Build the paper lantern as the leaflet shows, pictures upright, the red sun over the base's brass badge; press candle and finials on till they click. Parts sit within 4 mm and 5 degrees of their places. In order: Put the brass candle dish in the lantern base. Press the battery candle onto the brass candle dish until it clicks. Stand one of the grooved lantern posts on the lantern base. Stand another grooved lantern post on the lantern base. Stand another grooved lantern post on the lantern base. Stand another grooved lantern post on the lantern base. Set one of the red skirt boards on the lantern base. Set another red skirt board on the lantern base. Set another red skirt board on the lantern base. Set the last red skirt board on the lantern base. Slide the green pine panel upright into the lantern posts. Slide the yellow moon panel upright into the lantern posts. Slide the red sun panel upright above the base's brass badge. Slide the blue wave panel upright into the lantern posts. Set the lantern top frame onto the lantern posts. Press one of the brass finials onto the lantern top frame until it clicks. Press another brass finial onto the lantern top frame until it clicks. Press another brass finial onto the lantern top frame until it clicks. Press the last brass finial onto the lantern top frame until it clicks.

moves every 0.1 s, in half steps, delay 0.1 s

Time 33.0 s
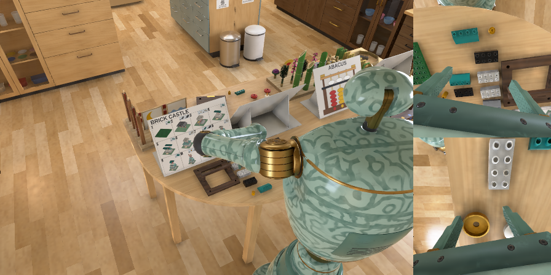C543 R683800528502600499436501577053e701706472 L547778493500600500400500491110e495697452

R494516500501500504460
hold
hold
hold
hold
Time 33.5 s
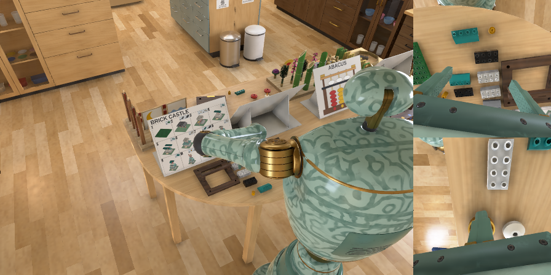C543 R682800529500600500436500577000e702706472 L547778493500600500400500491110e495697452

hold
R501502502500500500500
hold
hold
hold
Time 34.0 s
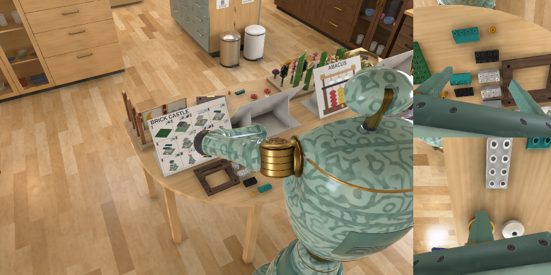C543 R682800530500600500436500577000e702706472 L547778494500600500400500491110e495697452

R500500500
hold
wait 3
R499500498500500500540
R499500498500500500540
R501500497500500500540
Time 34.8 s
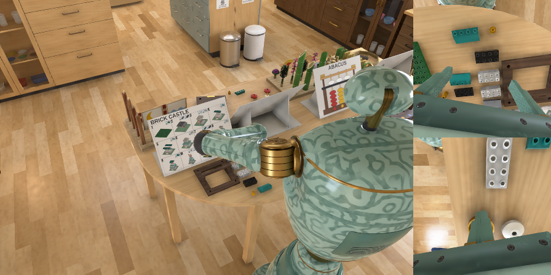C543 R682800530500600500436500577040e702706472 L547778493500600500400500491110e495697452

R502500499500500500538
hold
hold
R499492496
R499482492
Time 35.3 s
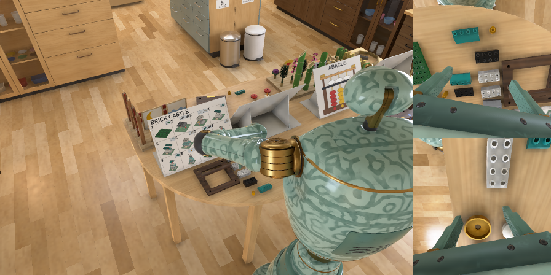C543 R682800529500600500436500577078e702706472 L547778494500600500400500491110e495697452

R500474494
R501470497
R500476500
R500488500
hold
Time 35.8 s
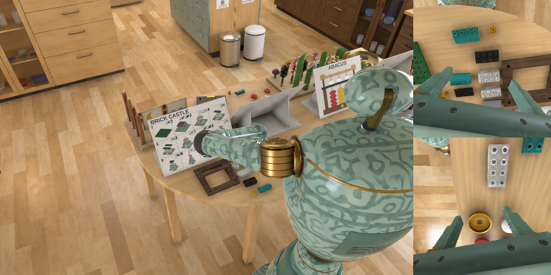C543 R683794529500600500436500577078e707703471 L547778493500600500400500491110e495697452

hold
hold
R518500505501484502500
R537504511499466503500
R542514512498464501500
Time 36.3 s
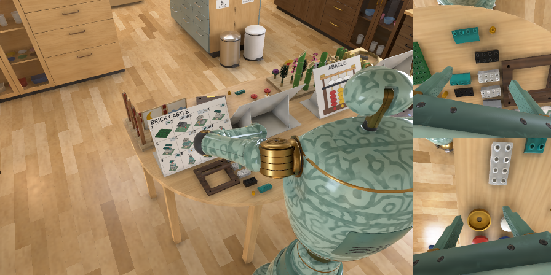C543 R686794530499600500428499569078e707703471 L547778493500600500400500491110e495697452

R535524510500470500500
R519534507502484499500
R506536500502494499460
R499522498500500500460
R500508500500500500460
